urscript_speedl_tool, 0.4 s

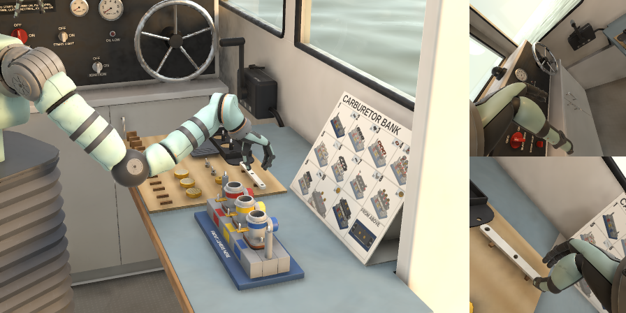R 59 715 1638, 0 100 -1, 95 1 31, 30, tips 13 18 104, 18 60 105, 3 61 106. L -669 403 2166, 0 100 0, -63 0 -78, 81, tips 13 10 103, 18 -89 104, 3 -89 105. Base. Camera 786, 0 39 92, 100 0 0

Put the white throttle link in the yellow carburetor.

speedl(in_tool([0.025, 0.015, 0.035, 0.00, 0.00, 0.00]), a=5) # right
rq_move(160) # right
set_thumb([0.000, 0.000, 0.000]) # right
set_index([0.000, 0.000, 0.000]) # right
set_middle([0.000, 0.000, 0.000]) # right
speedl(in_tool([0.000, 0.000, 0.000, 0.00, 0.00, 0.00]), a=5) # left
rq_move(0) # left
set_thumb([0.000, 0.000, 0.000]) # left
set_index([0.000, 0.000, 0.000]) # left
set_middle([0.000, 0.000, 0.000]) # left
set_base([0.000, 0.000, 0.000])
